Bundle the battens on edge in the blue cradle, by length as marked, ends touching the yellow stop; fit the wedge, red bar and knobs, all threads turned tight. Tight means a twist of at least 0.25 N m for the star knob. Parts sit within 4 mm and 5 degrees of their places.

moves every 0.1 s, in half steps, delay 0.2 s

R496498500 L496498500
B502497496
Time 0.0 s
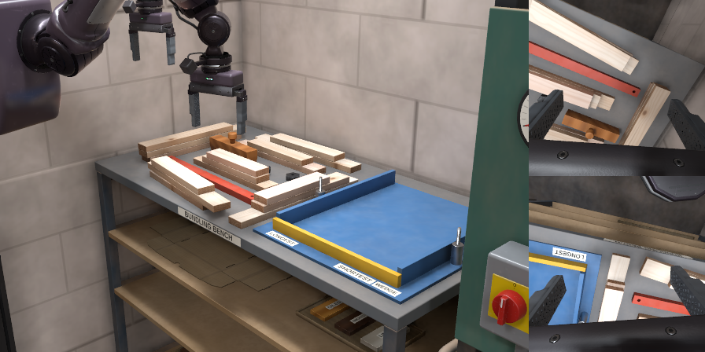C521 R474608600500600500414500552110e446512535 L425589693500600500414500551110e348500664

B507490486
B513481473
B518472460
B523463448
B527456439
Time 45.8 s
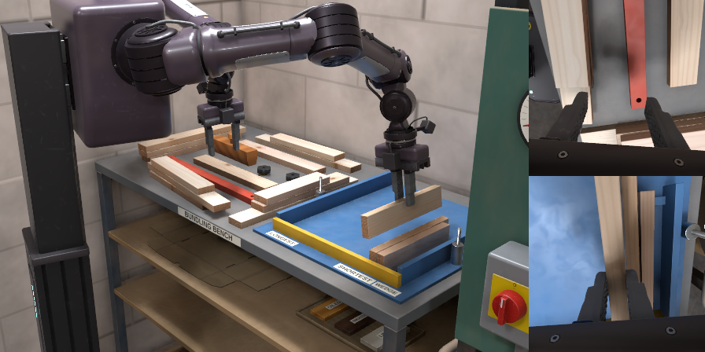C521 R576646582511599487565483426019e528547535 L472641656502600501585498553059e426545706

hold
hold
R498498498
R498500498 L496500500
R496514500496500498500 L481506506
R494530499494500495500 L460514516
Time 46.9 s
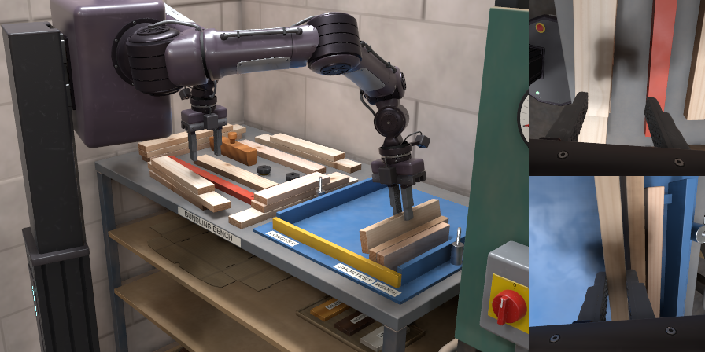C521 R575658582516597482564476427019e529554541 L456648663500600500583500556059e403552710

R494506483 L475560511502500500500e480534500
R496504477 L492550501e508522503
R494504479500500502510 L500532498
R490504483498500502504 L500516498
L496502496500500498460
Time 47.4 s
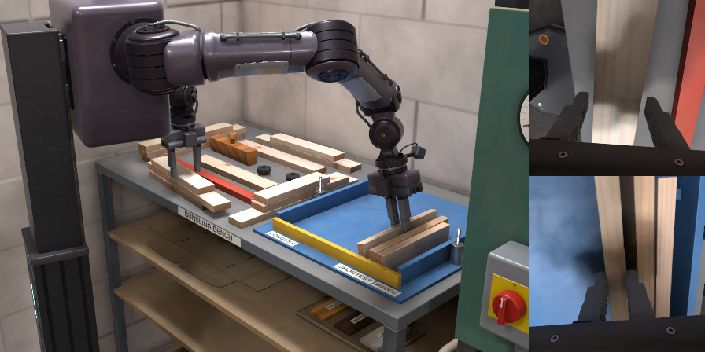C521 R575661580517597482564475427019e529555538 L446662668500600500582500557059e395560710

L494496495500500498460
L496496496500500500460
hold
L502500500500500500460
L500500500500500500490
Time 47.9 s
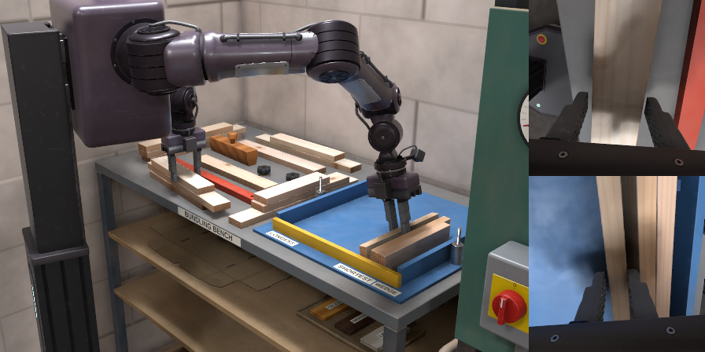C521 R574661578517597482564475427023e529555537 L446663667500600500583500557050e395560710

R500496500 L500496500500500500490
R500486502e499490510 L498478500500500500490
R500472504 L498454498
R498454502 L502426496502502498500
R496440502500500500521 L509410495504508496500
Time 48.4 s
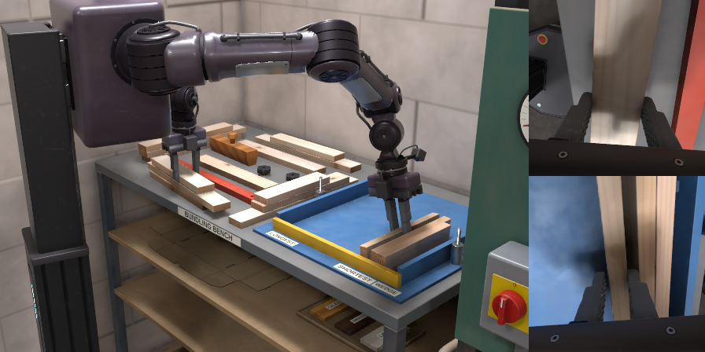C521 R574660579517597481564475427023e529552538 L446660668500600499582500557049e392559709

R486434515506500505500 L535428490507522491500
R476438532511500509500 L560456487510536485500
R464454550516500516500 L574476484508544479500
R454470565522500519500 L576488482507544477500e540486502
R448476571524500521500 L574492482507544477500
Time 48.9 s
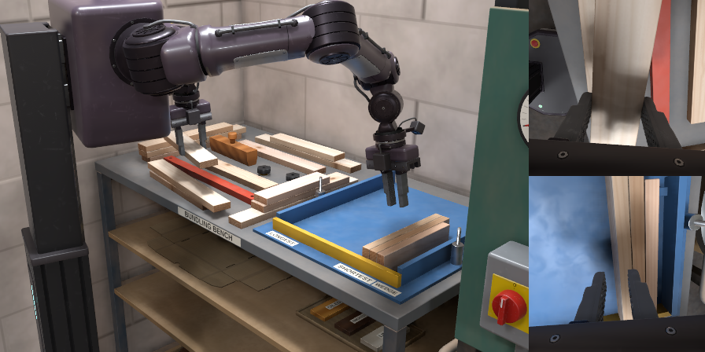C521 R570644585512598487565482426031e528545535 L456643666510599504592489538049e397555710

R448478571524500521500 L573490480505544474500
R448482571524500521500 L573490478501544474500
R448480571524500521500 L573490478499544474500
R448480573524500521500 L573490478497544473500
R448480573526500521500e501510512 L573490478495544475500
